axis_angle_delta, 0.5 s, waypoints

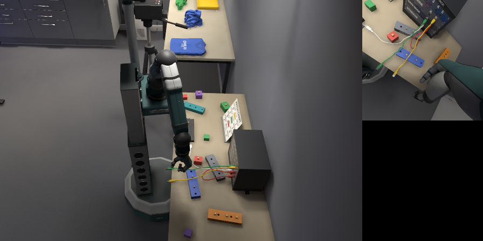R 108 -459 249, -57 9 -82, 78 -26 -57, 15, tips 15 26 124, 15 68 126, 7 44 75. Base. Camera 0 -1227 1423, 11 68 -73, 99 -14 2

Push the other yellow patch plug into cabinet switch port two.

position: 0.2 2.2 -2.6; rotation: 0.35 0.05 0.93 34.7; gripper: 1.5; thumb: 0.0 0.0 0.0; index: 0.0 0.1 0.0; middle: 0.0 0.0 0.0
base: 0.0 0.0 0.0
